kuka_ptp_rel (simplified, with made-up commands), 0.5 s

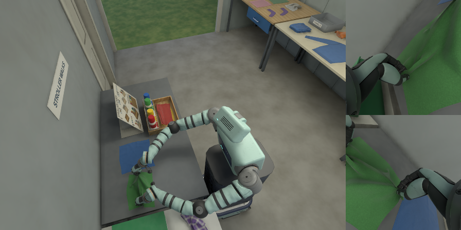R joints 78 29 -54 64 63 -82 77, 695 -98 63, 1 0 -100, 100 -6 1, 0, tips 14 35 104, 19 46 105, 4 45 104. L joints 75 25 -55 54 59 -69 62, 703 87 12, 0 0 -100, -100 7 0, 0, tips 13 -35 102, 17 -46 104, 4 -46 103. Torso joints 198. Base. Camera 512 518 1356, -11 -63 -77, -97 25 -7

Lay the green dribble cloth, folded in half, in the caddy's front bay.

R: PTP_REL {A1 0.27, A2 0.42, A3 0.37, A4 0.70, A5 0.59, A6 -0.92, A7 0.22}
L: PTP_REL {A1 0.64, A2 1.64, A3 1.08, A4 3.61, A5 1.41, A6 -4.03, A7 2.32}
L: SET_index({index_x 0.3, index_y 1.1, index_z -0.6})
